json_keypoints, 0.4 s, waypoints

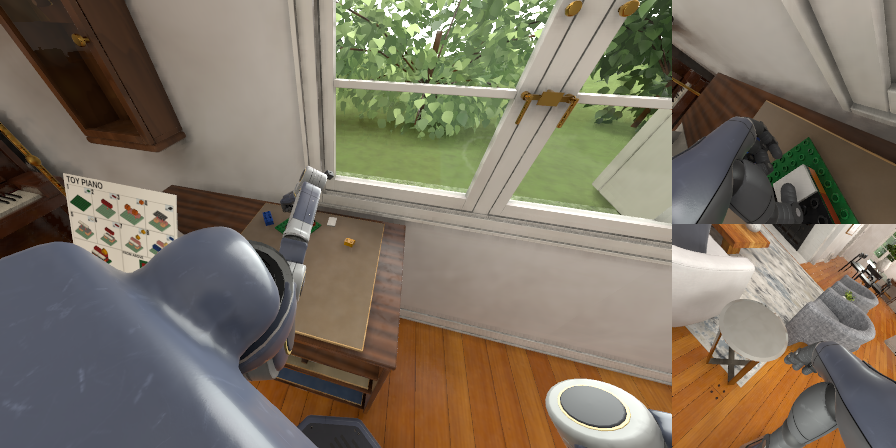R 365 -417 1055, 2 -1 -100, -65 -76 -1, 96, tips 15 -12 123, 21 106 124, 4 106 125, -13 107 122, -28 104 102. L 427 660 833, 0 0 -100, 12 -99 0, 19, tips 17 -23 106, 17 -71 108, 6 -44 74, -9 -40 66, -21 -39 59. Base. Head 48 43. Camera 89 63 1410, 49 55 -68, 75 -67 0
{"right": {"points": [362.7, -416.0, 1174.6, 403.3, -373.1, 1055.1, 327.7, -461.0, 1054.1], "thumb": [14.9, -12.0, 123.1], "index": [21.1, 105.7, 124.2], "middle": [3.9, 106.3, 125.3], "ring": [-12.6, 106.7, 121.6], "little": [-28.1, 104.4, 102.2]}, "left": {"points": [427.0, 660.2, 952.9, 429.4, 640.9, 832.9, 424.6, 679.7, 832.9], "thumb": [16.7, -23.1, 106.3], "index": [16.8, -70.5, 108.0], "middle": [6.3, -43.8, 74.0], "ring": [-9.5, -40.2, 65.6], "little": [-20.9, -38.7, 59.4]}, "base": [0.0, 0.0, 0.000], "head": [0.842, 0.750]}

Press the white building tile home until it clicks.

{"right": {"points": [362.9, -416.3, 1174.3, 403.5, -373.1, 1054.9, 327.9, -461.1, 1053.8]}, "left": {"points": [427.3, 659.9, 947.5, 429.8, 640.4, 827.5, 424.9, 679.5, 827.6], "thumb": [16.6, -23.2, 106.1], "index": [17.5, -70.7, 108.0], "middle": [6.3, -43.8, 74.1], "ring": [-9.5, -39.5, 65.5], "little": [-20.6, -38.6, 59.4]}, "head": [0.840, 0.750]}
